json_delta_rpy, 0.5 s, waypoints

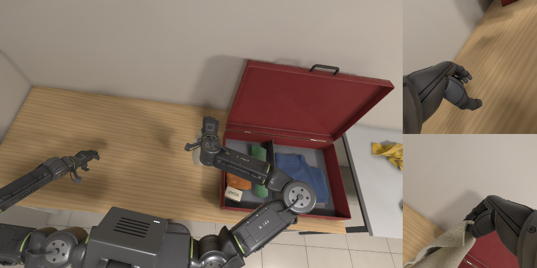R 547 -166 1199, 47 0 -88, 88 0 47, 0, tips 11 29 103, 17 38 104, 3 41 107, -11 39 103, -23 40 92. L 404 333 957, 0 0 -100, -91 42 0, 50, tips 12 -8 104, 17 -71 105, 3 -70 105, -11 -71 102, -23 -73 92. Base. Camera 112 -88 1965, 45 -7 -89, 7 -99 12

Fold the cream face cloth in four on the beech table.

{"right": {"position": {"x": -2.9, "y": 50.0, "z": -32.8}, "rotation": {"roll": -0.1, "pitch": 1.2, "yaw": 0.4}, "thumb": {"thumb_x": 6.0, "thumb_y": 28.0, "thumb_z": -13.7}, "index": {"index_x": -1.9, "index_y": -15.2, "index_z": -8.2}, "middle": {"middle_x": 1.0, "middle_y": -11.3, "middle_z": -7.1}, "ring": {"ring_x": 0.1, "ring_y": -0.3, "ring_z": -0.1}, "little": {"little_x": 0.0, "little_y": 0.7, "little_z": 0.0}}, "left": {"position": {"x": -0.2, "y": -0.1, "z": 0.0}, "thumb": {"thumb_x": 0.0, "thumb_y": 0.2, "thumb_z": 0.0}, "index": {"index_x": 0.0, "index_y": -0.2, "index_z": 0.0}, "middle": {"middle_x": 0.0, "middle_y": -0.2, "middle_z": 0.0}, "ring": {"ring_x": 0.0, "ring_y": -0.2, "ring_z": 0.0}}, "base": {"forward": 0.0, "left": -0.1, "turn_left": 0.0}}
